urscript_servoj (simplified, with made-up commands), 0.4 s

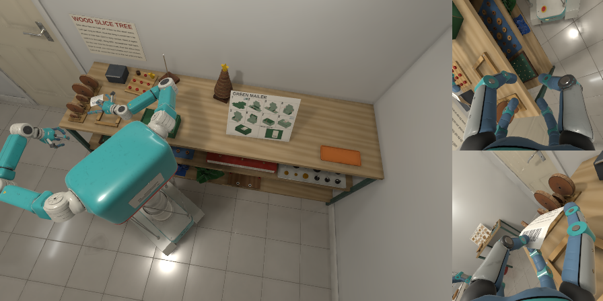R joints 53 57 -72 121 -17 -60 -82, 550 -178 968, 95 24 -19, -20 0 -98, 0, tips 0 -5 122, 76 0 121, 0 4 123, -82 0 119. L joints 74 44 -61 87 98 -76 5, 505 101 957, -4 -42 -91, -65 70 -29, 50, tips 0 32 123, 32 0 123, 0 -31 123, -32 0 123. Torso joints 438. Base. Camera -578 47 2176, 25 -37 -90, -77 -64 5
right: servoj([0.9228, 1.0031, -1.2639, 2.1206, -0.3025, -1.0418, -1.4386])
right: rq_move(255)
right: set_thumb([0.000, -0.005, 0.122])
right: set_index([0.076, 0.000, 0.121])
right: set_middle([0.000, 0.004, 0.123])
right: set_ring([-0.082, 0.000, 0.119])
left: servoj([1.2863, 0.7651, -1.0693, 1.5159, 1.7144, -1.3241, 0.0807])
left: rq_move(155)
left: set_thumb([0.000, 0.032, 0.123])
left: set_index([0.032, 0.000, 0.123])
left: set_middle([0.000, -0.031, 0.123])
left: set_ring([-0.032, 0.000, 0.123])
set_torso([0.438])
set_base([0.000, 0.000, 0.0000])

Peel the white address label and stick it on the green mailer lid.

right: servoj([0.9208, 1.0074, -1.2634, 2.1251, -0.3043, -1.0410, -1.4375])
right: set_thumb([0.000, 0.005, 0.116])
right: set_middle([0.000, -0.012, 0.112])
right: set_ring([-0.085, 0.000, 0.117])
left: servoj([1.2866, 0.7639, -1.0700, 1.5162, 1.7133, -1.3237, 0.0821])
left: rq_move(153)
left: set_middle([0.000, -0.032, 0.123])
left: set_ring([-0.031, 0.000, 0.123])
set_base([-0.007, 0.009, -0.1668])
